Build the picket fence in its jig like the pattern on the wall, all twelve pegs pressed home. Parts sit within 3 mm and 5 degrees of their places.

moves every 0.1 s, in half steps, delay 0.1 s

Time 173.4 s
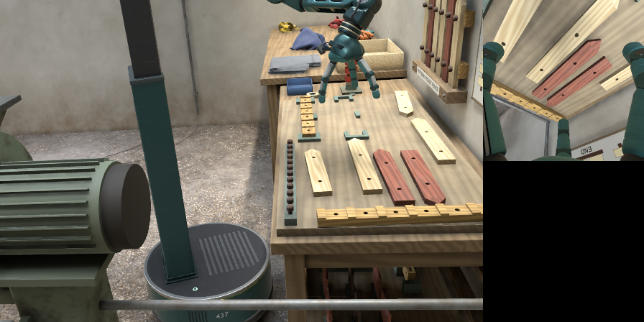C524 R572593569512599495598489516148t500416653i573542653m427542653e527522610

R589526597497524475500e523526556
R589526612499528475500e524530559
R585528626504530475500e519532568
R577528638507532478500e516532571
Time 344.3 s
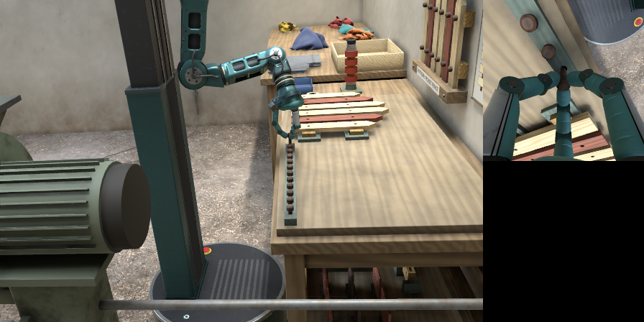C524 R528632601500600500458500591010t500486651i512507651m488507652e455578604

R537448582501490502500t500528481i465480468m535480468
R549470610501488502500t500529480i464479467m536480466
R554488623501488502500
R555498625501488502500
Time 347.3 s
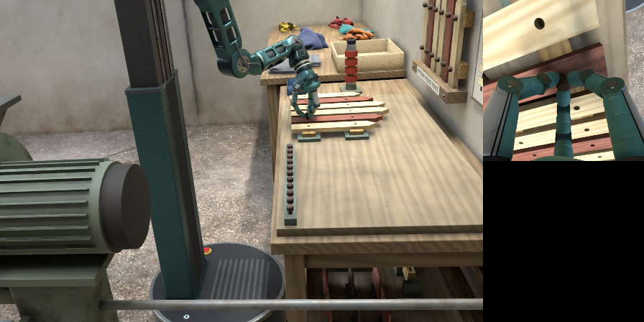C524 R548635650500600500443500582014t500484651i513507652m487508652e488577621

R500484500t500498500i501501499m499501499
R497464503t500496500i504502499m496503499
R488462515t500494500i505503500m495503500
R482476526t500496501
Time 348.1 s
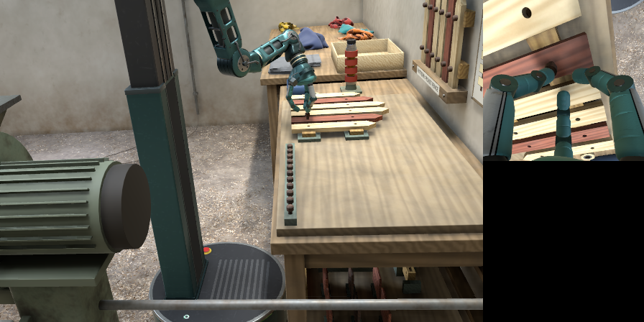C524 R545631654501600500443500582026t500479652i519511652m481511652e488577622

R498540501501500502500
R497546503t500495503
R499530503t500495503
R496526501t500491505
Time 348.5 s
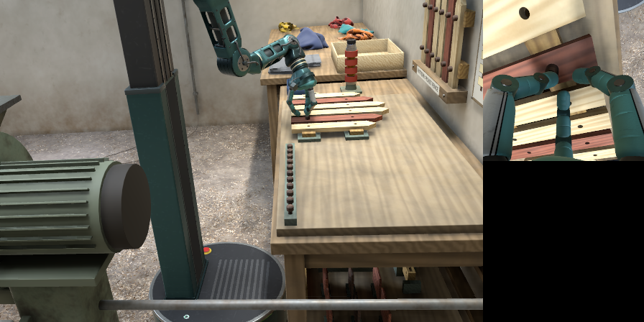C524 R546635654502600499443502582023t500485648i519511652m481511652e488577623

Rt500488507
Rt500486508
R496520500t500484508
R496504500t500482509
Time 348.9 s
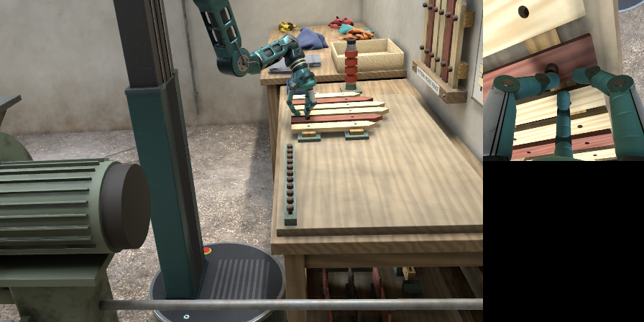C524 R546635654502600500443502582022t500486648i519511652m481511652e488577623

R495486493t500481508
R491474463501502504500t500482507
R483470432501506502500t500492502
R471478404500508500500t500507497
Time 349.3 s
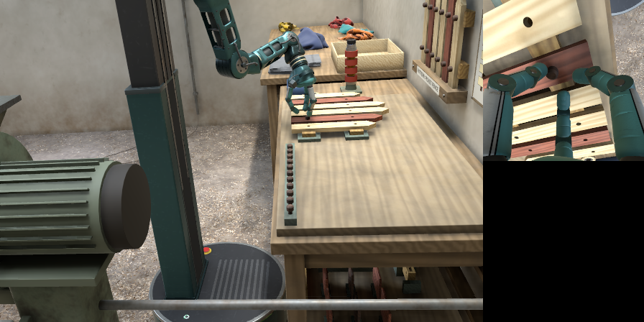C524 R544631650500600500444500583035t500466657i519511652m481511652e486578621

R464488385500508500500t500511496
R462496380500510500500t500509496
R464500381500510500500
R464502379498510501500t500502499
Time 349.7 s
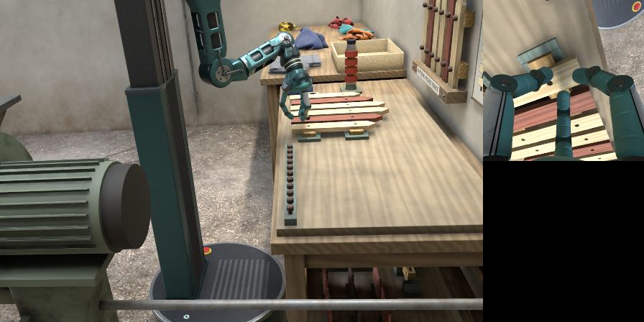C524 R537628625500600501450499587028t500477653i519511652m481511652e474580608

R464502379498510501500
R465506383497508499500
R467512395497508499500
R476520424497506499500
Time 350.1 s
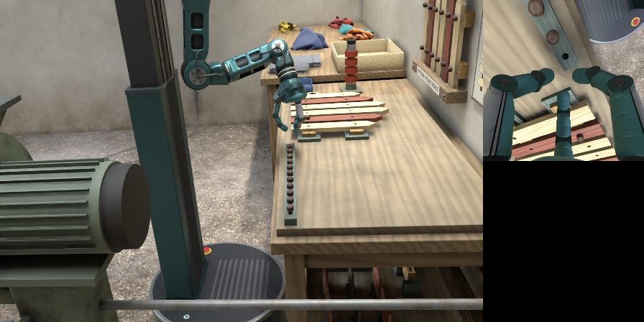C524 R529629600500600501456499590027t500478652i519511652m481511652e458579604

R486524452498504501500
R495518476
hold
hold
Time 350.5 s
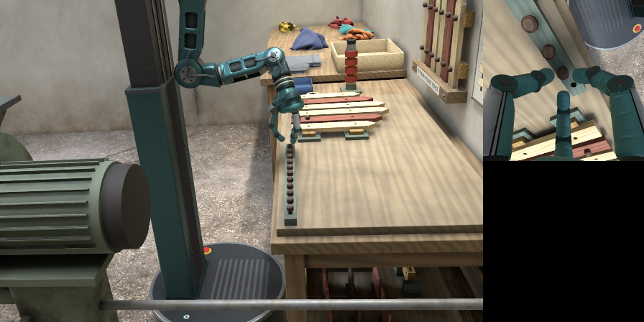C524 R527633590499600501458499591027t500478652i519511652m481511652e453578607

hold
R500518500499500498500
R501532502
R501530502
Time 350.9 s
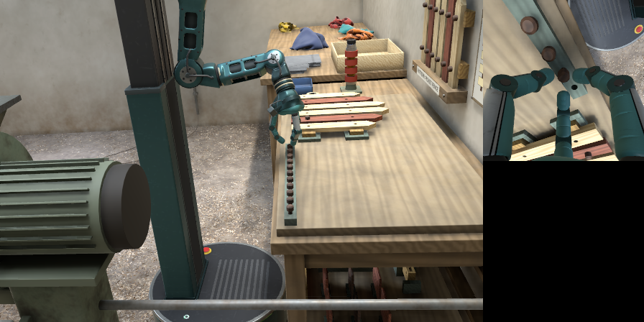C524 R526635590500600500458500591027t500478652i519511652m481511652e453578607

R502520499t500503500i499499500m502499500
R502510499t500508500i494497500m506496500
Rt500503499i497498499m503498499
R500500500t500513494i483490491m517490491
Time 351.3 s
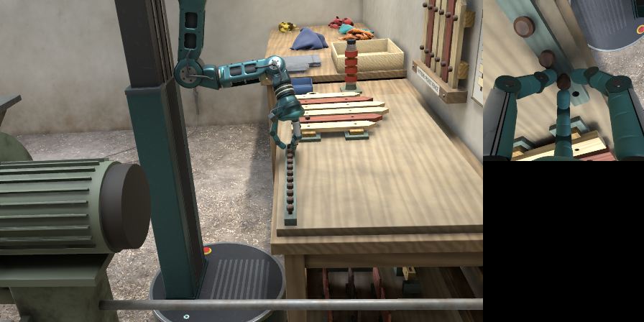C524 R527639590500600500458500591020t500483652i516509652m484509652e453578607

Rt500503500i498499500m503499500
Rt500501500i499500500m501499500
Rt500513493i483490490m517490489
Rt500525483i469482475m531482474
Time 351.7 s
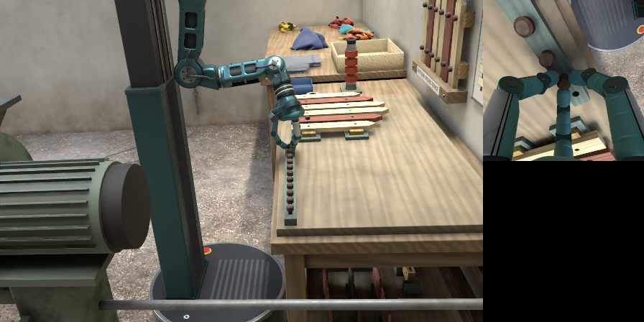C524 R527639590500600500458500591015t500485652i514508651m486508652e453578607

R500496500t500529480i465480469m535480468
R500476500
R501452504m534481470
R506436517500498500500
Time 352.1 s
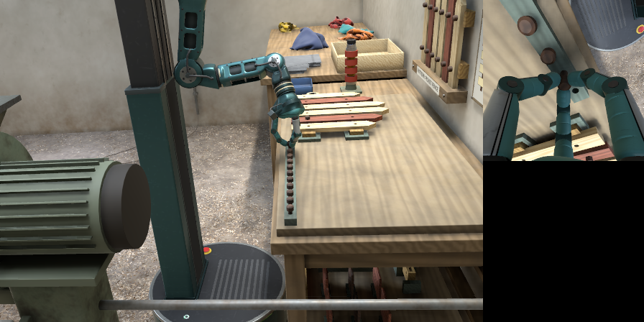C524 R527635590500600500458500591011t500487650i513507650m488507650e453578607

R518432536500496500500
R535448566500492500500
R549468593500488500500
R555486608501488502500
